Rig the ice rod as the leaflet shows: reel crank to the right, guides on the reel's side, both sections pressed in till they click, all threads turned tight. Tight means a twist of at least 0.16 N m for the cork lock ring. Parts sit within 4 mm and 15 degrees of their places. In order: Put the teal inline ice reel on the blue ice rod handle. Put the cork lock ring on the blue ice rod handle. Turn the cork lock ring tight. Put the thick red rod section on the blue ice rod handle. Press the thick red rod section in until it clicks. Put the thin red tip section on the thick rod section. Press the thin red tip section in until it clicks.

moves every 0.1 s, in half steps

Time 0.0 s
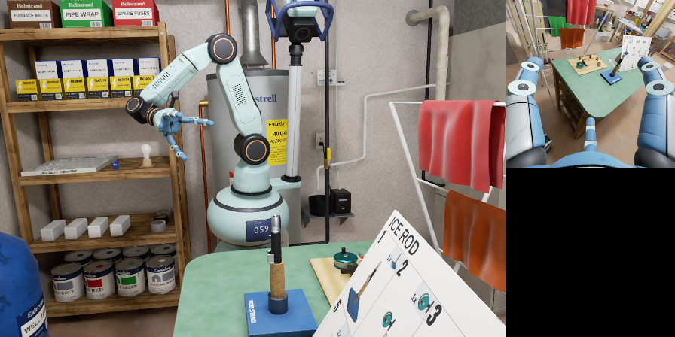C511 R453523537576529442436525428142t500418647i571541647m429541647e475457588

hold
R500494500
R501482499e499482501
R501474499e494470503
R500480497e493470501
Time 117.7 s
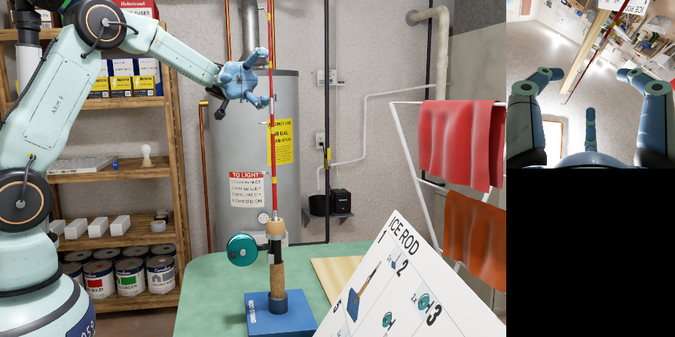C511 R499489450532501405595500532101t500439648i550529648m450529648e420460455

Rt500472500m476514501
Rt500486498i516509498m484509498
hold
Ri504502499
R499504499503502500500
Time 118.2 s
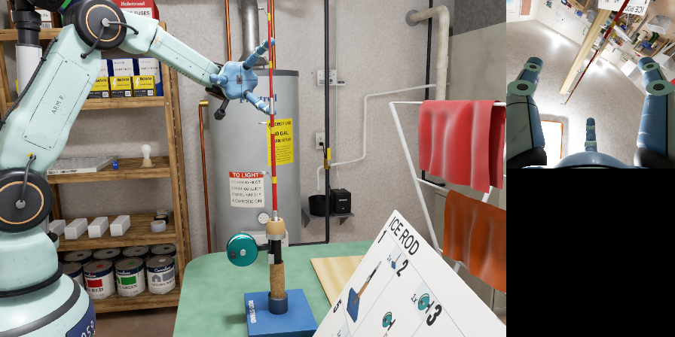C511 R499489450531501405595500531142t500418647i571541647m429541647e420460455

R489522485514508501500
R477542472530514500500
R463560466543522499500
R453572464552528498500
R453574461553530495500
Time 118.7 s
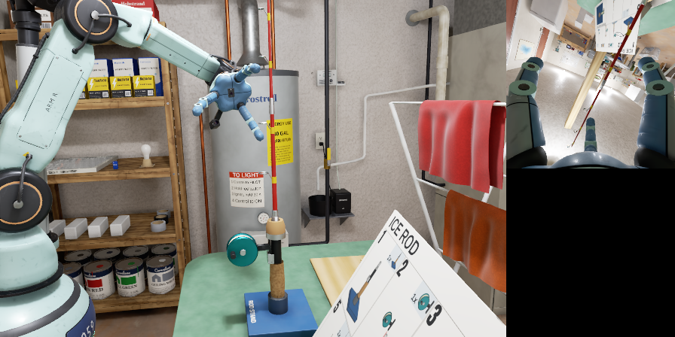C511 R490505443515534407599491512142t500418647i571541647m429541646e418458450

R457572453547530495500
R461570440543530493500
R465570426541532489500
R464570414539534486500
R458570411536534483500
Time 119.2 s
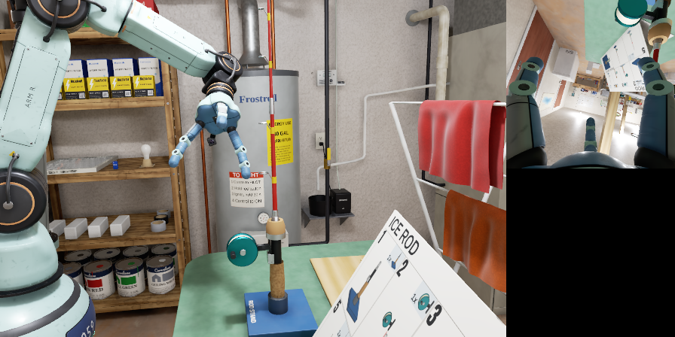C511 R479526424495566425596482477142t500418647i571541647m429541646e411453438

R450570416536538477500
R442572423536542475500
R444568440536544475500
R452564457535544476500
R469558472538544476500
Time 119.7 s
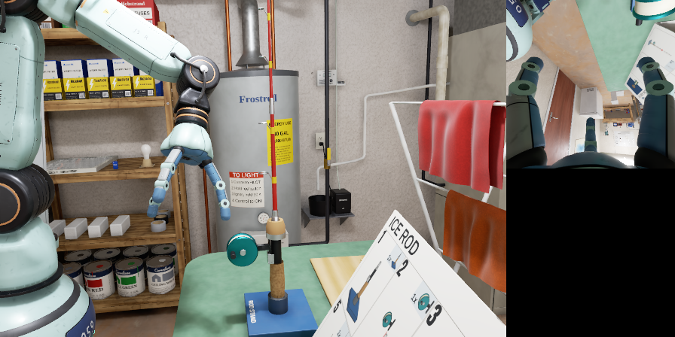C511 R464547408488589456571477434142t500418647i571541647m429541646e398449429

R487554482541542476500
R509546486539540475500
R530538486539540472500
R555526479538538468500
R575516466535540462500
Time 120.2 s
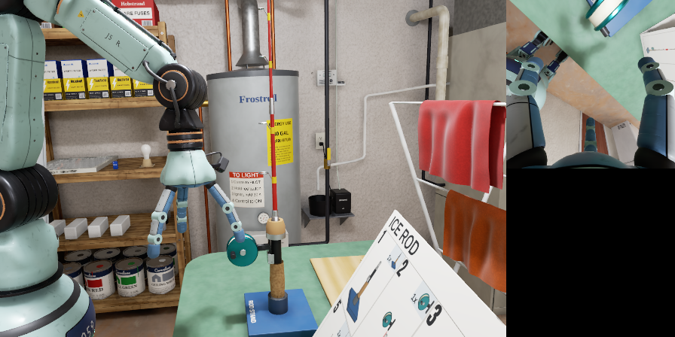C511 R473557404506600494535493407142t500418647i571541647m429541646e398449426

R584506444527540459500
R579502430520538460500
R556512443511530468500
R534526463504520478500
R516532488500510489500
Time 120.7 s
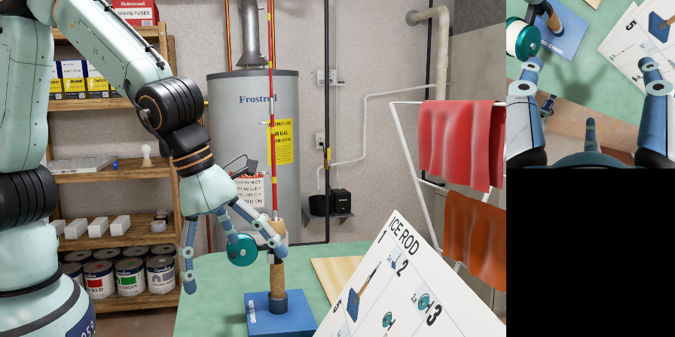C511 R490561390533594502506500400142t500418647i571541647m429541646e406451421

R504532504
R500524508
R498514507
R498506504
R500502503
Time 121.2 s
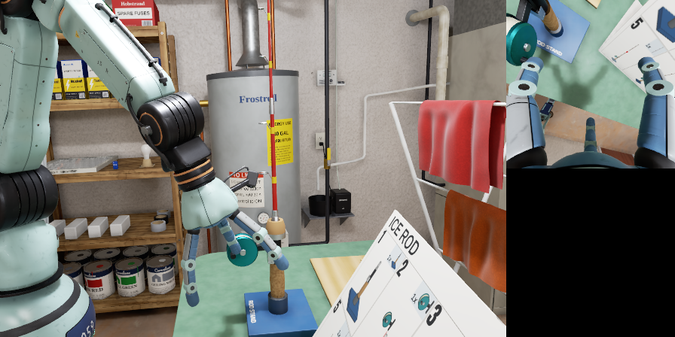C511 R490566391534594502506500400142t500418647i571541647m429541646e409452420

hold
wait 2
R503502506
R505504514
R505504520501498499500
R505502520
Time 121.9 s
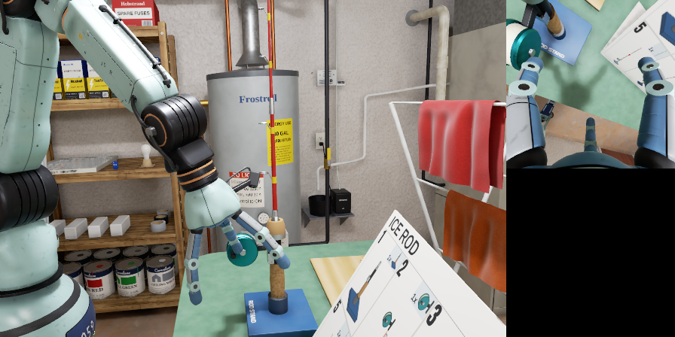C511 R491566394534594502507500400142t500418647i571541647m429541646e409452420

R504500516
R501500510
R500498497
R502496485
R502496479
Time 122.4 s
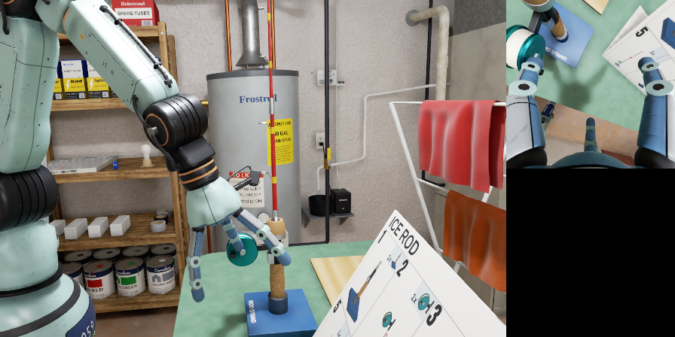C511 R491566395534594503507500400142t500418647i571541647m429541646e409452420

R502496482
R502498490
R500500497
hold
hold
R500502506
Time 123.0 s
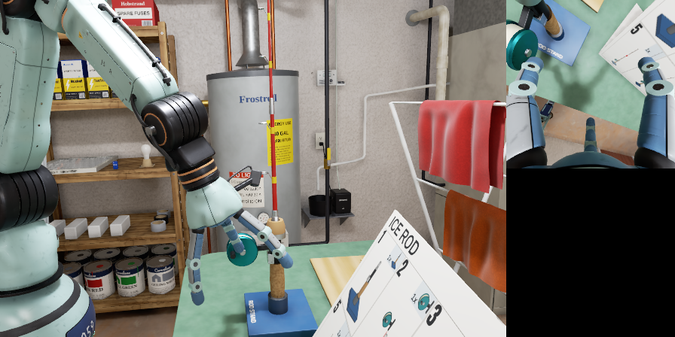C511 R491565392534594503507500400142t500418647i571541647m429541646e410452419

R498504513
R499504517
R499504517
R498502513
R500500508
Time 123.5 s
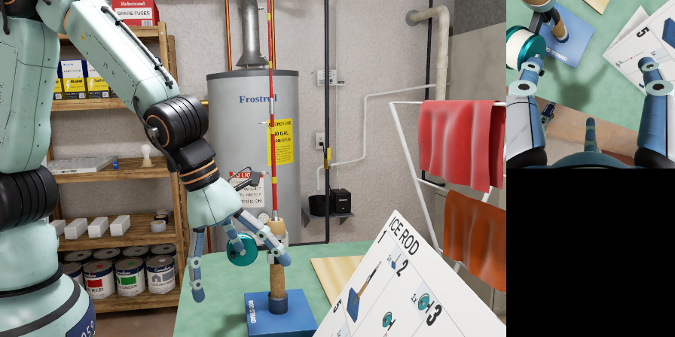C511 R491566396534594503507500400142t500418647i571541647m429541646e409452420

R500500506
R500500506
hold
R500500500
R500496489
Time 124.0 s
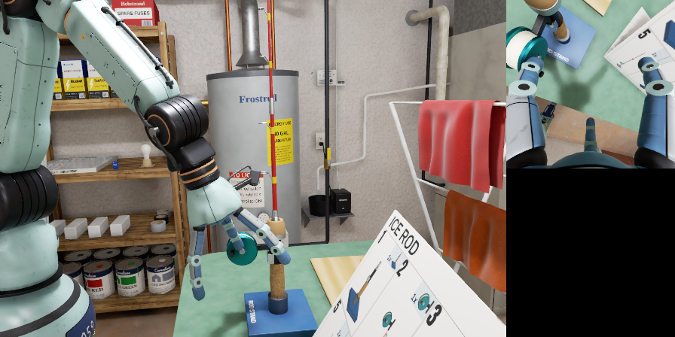C511 R491566397534594503507500400142t500418647i571541647m429541646e409452421

R502490479
R503472470
R501454463
R491440464
R479434465
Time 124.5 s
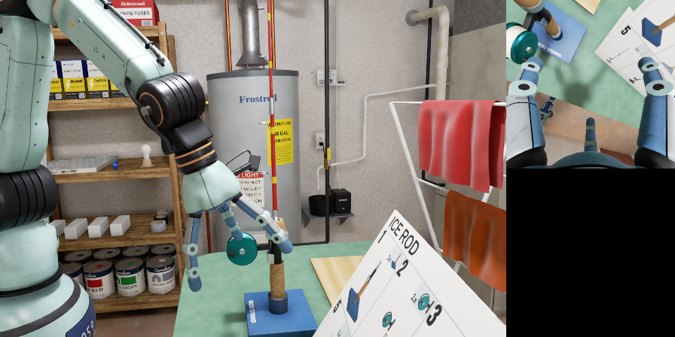C511 R491557389534594503507501400142t500418647i571541647m429541646e405451421

R465434465
R455438466
R457450474
R467462482
R482478489
